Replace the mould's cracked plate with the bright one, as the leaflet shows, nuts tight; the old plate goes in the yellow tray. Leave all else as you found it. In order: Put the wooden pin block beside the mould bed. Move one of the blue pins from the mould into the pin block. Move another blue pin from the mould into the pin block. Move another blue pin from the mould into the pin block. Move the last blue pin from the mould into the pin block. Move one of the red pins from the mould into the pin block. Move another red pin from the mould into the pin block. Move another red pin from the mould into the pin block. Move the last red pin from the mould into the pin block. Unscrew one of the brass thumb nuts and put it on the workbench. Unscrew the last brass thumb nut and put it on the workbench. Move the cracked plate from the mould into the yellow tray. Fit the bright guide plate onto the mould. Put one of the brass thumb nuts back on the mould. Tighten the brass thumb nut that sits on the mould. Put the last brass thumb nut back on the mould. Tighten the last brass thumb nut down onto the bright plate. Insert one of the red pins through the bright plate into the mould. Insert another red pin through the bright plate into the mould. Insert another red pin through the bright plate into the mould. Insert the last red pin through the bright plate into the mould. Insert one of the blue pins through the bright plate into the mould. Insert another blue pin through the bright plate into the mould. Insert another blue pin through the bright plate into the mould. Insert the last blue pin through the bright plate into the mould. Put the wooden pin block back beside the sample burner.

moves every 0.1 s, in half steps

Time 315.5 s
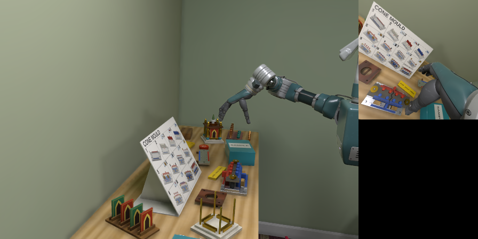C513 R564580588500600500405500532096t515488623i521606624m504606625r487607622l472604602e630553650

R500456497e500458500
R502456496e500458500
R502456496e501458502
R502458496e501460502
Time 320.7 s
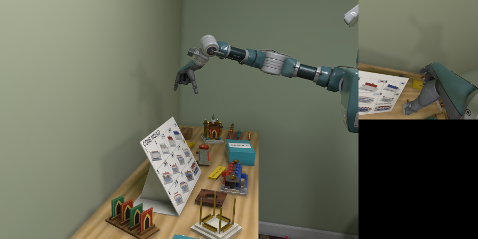C513 R511554609500600500422500562072t515488623i515605624m506544575r490540569l478539562e609522620

R504500499500502500500t500504501i500496501r500500498l501500497
R508502501500508500500t500510502i500490502
R514506505500514500500t500512501i500489501
R520508510502520499500t500513500i500487500r500500499
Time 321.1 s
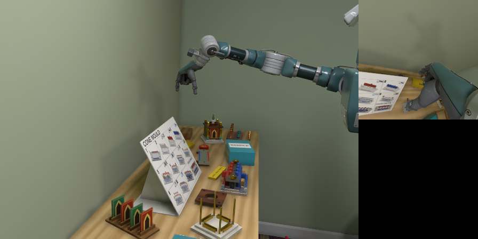C513 R512554610500600500425500566058t515497625i515596626m506544575r490540567l479539560e609523621

R525512516502528499500t500510500i500489500
R528514517501532502500t500511500i500488500
R531516517500534500500t500512500i500488500
R532516518500534500500t500511500i500488500
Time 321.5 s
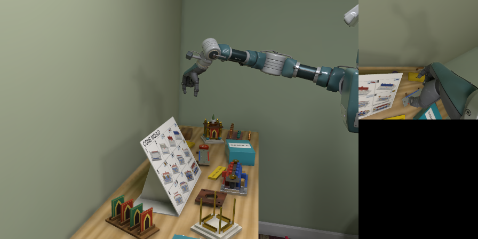C513 R517557614500600500441500581036t515511625i515580625m506544575r490540566l479539559e610523623

R529514518500534500500t500510500i500488500
R528514517502532499500t500509500i500489500
R523510513502526499500t500509500i500495500
R517508509500518500500t500502499i500496499
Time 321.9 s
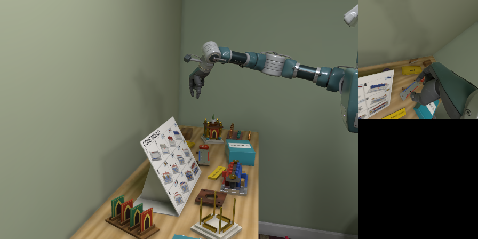C513 R522560618500600501460499592017t515523625i516567626m507544575r490540566l479539559e611524625

R512504503500512500500t502519494i503479493m500500498r500500498l500501499
Rt500503500i500499500m499500500r499500500l500500501
Rt501511498i501492498m500500499r500500499l500500499
Rt499492502i498510503m500500501r500500501l500500501
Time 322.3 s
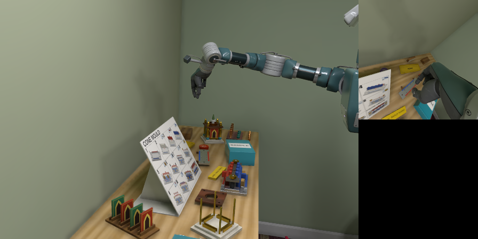C513 R524561619500600500465500594003t516533623i517559624m506544574r490540565l479539559e611525625

R502498499t499496502
Rt499494502i498509502
Rt499492502i500512502m499500508
Rt499479502i501523502m498510529
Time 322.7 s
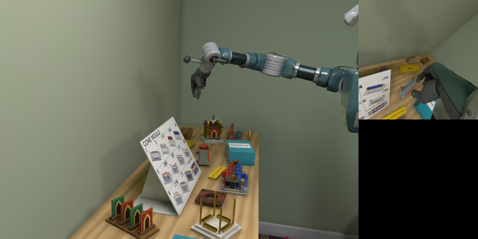C513 R524561619500600500465500594014t515527625i515568626m506543577r490540566l479539560e611525625

Rt500467500i504531500m498537546
Rt501468497i507529497m500558539
Ri507518497m502547518
Rm502529502
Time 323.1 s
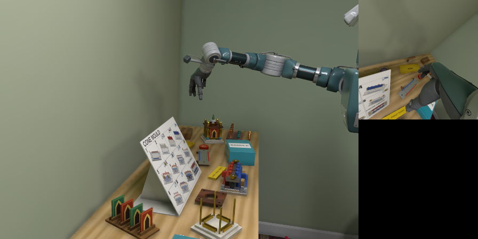C513 R524561619500600500465500594093t515491624i522603625m505596626r490540566l479539560e611524625

Rm501511499
hold
hold
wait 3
R507514502500498500500t500505501i500497501m500498500
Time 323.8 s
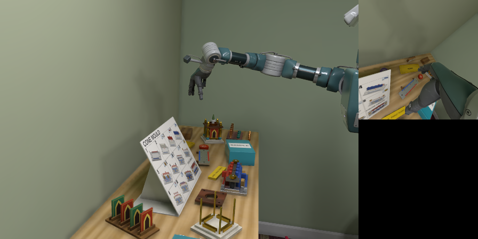C513 R524561619500600500465500594096t515488623i524605624m506606625r490540566l479539560e611524625

R510530510500494497500t500509501i500493501m500494500
R514554522500490497500m500494501
R517572529502486496500i500495500m500494500e517544542
R522586536502484496500t499504500i500499500m500497500e522554549
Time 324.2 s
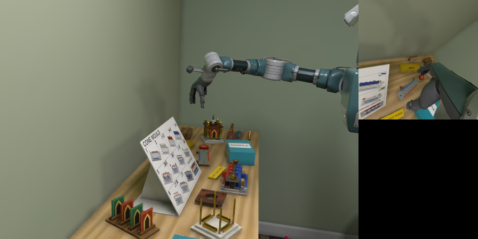C513 R527573625502600501458500591086t516497624i523597625m506599625r490540566l479539560e614530632

R526590538502482496500t499500500i500499500m500497500
R526592538502482496500
R525592539502480496500t500498500
R525594539502480496500
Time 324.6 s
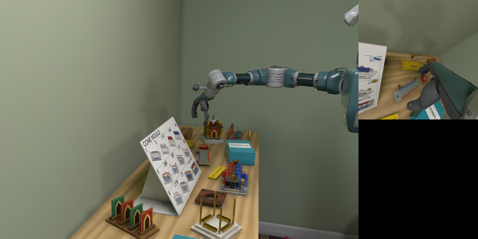C513 R531593634505600503446500584085t515497624i523597626m506597625r490540566l479539560e620540642

R525594539502482496500
R525594539505482496500
R525594539505482496500
R525592539503482498500
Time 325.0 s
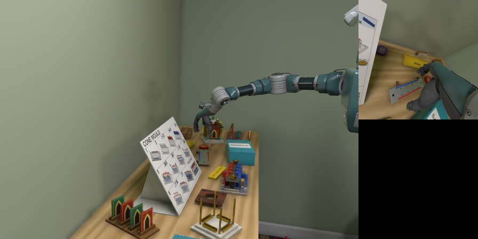C513 R536613642507600507435500576085t515497624i523597626m506597625r490540566l479539560e626548648

R524590537502482496500
R522586536503482498500
R522578531503484498500
R517558525503488498500
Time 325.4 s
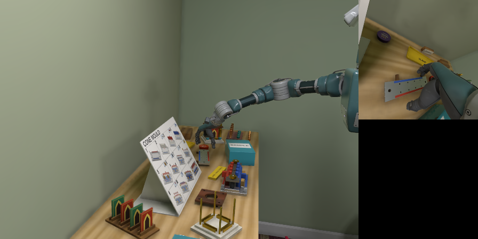C513 R541630650509599509427500568085t515497624i523597626m506597625r490540566l479539560e632556652

R511536514502492499500
R506516505
hold
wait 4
R500498500
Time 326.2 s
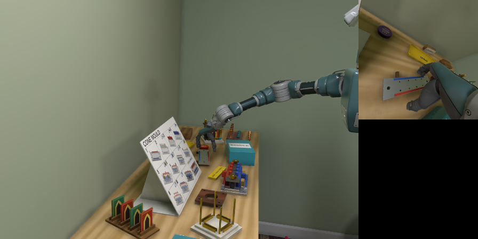C513 R541634652509599510425500566085t515497624i523597626m506597625r490540566l479539560e633558652

hold
hold
hold
B501498500
B505493501
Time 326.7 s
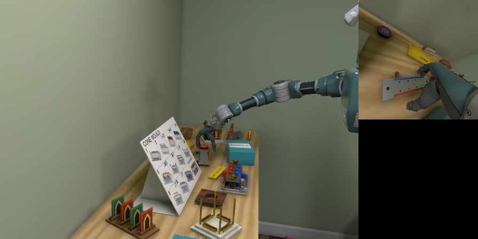C513 R541634652509599510425500566085t515497624i523597626m506597625r490540566l479539560e633558652

B510486503
B515478504
B520470505
R502498499 B525463506
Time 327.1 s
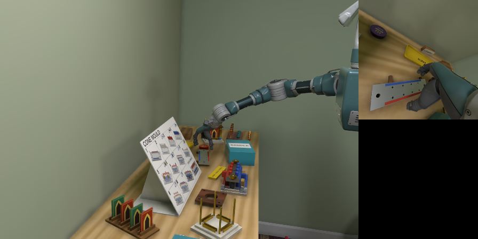C513 R538634660509599510424500565085t515497624i523597626m506597625r490540566l479539560e629558661

B529458507
B532454508
B535450508
B537447509
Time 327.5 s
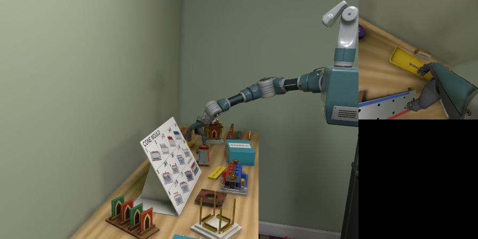C513 R529634679509599510423500564085t515497624i523597626m506597625r490540566l479539560e620558682

B537446509
B537446509
B537447509
B536448509
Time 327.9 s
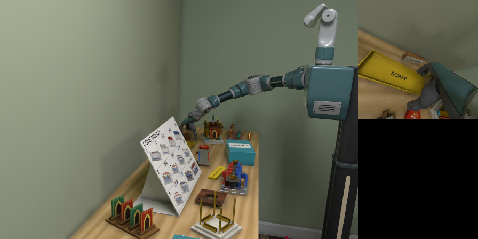C513 R518634701508599510421500562085t515497624i523597626m506597625r490540566l479539560e609558707

B534451509
B531455508
B527460507
B523466506
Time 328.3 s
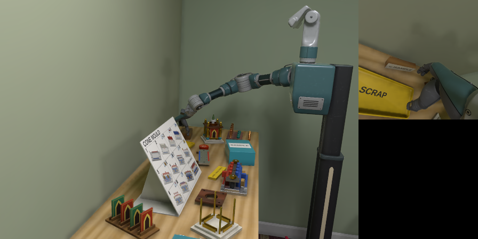C513 R508634720508599510420500560085t515497624i523597626m506597625r490540566l479539560e599558727

B519472505
B514480503
B509487502
hold
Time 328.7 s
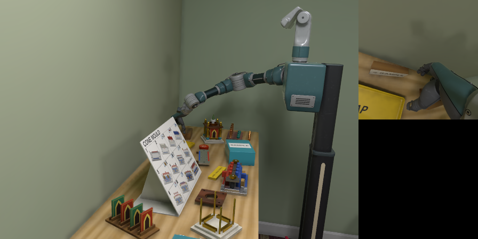C513 R503634729508599511419500559085t515497624i523597626m506597625r490540566l479539560e594557737

hold
hold
hold
hold
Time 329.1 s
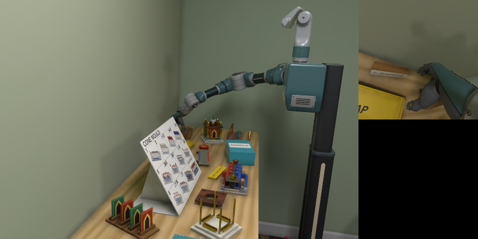C513 R503633728508599511419500559085t515497624i523597626m506597625r490540566l479539560e594558737

hold
hold
hold
R509498511502494499500
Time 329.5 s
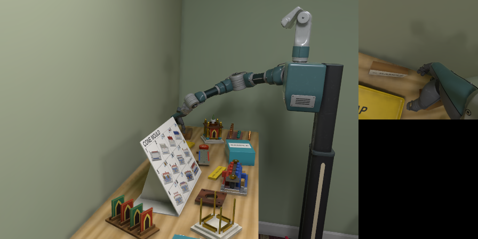C513 R503634728508599511419500559085t515497624i523597626m506597625r490540566l479539560e594558737

R515498526503486498500
R526498551506476498500
R533498563508468497500
R538498576508464497500
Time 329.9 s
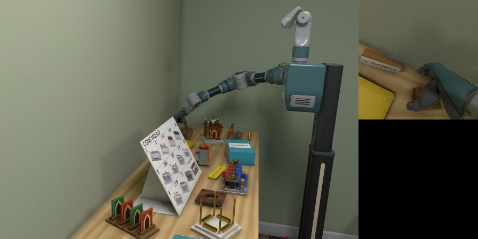C513 R507634738508598516411500546085t515497624i523597626m506597625r490540566l479539560e601556744

R540496578508462497500
R540498575508464497500
R537498568509466498500
R527498552507474500500
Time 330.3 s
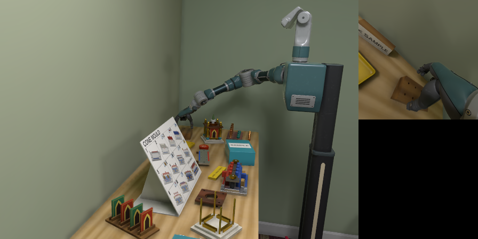C513 R515634755505597523402500521085t515497624i523597626m506597625r490540566l479539560e612553752

R520498535504482499500
R511498514
R505498504
hold
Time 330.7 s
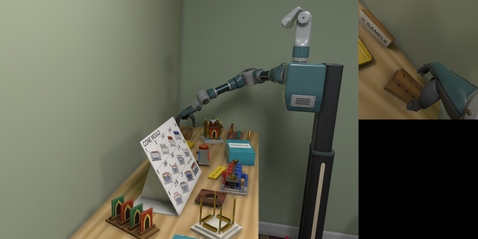C513 R517633760503597525401500513085t515497624i523597626m506597625r490540566l479539560e616552754

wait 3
R502500496
hold
R502498496
R502498496
hold
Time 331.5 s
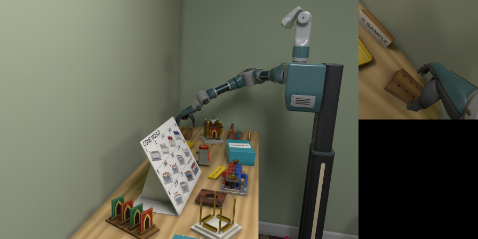C513 R517634760503597525401500513085t515497624i523597626m506597625r490540566l479539560e616552754

R503500500
R505502514
R507508525503500500500
R506516521
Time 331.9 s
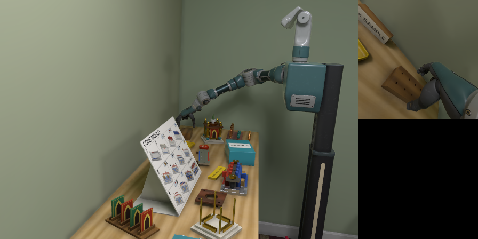C513 R518635763503596526401500513085t515497624i523597626m506597625r490540566l479539560e616552754

R503524508
R502532499
R502536496
R502534496
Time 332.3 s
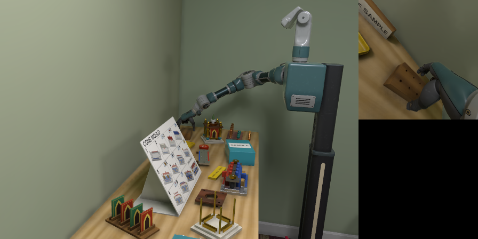C513 R518642764503596526401500513085t515497624i523597626m506597625r490540566l479539560e615556753

R503526498500500500500t500503500i500498500m500497500
R503516498t500506500i500496500m500495500
Ri500496500m500495500
R500500497t500505500i500496500m500495500
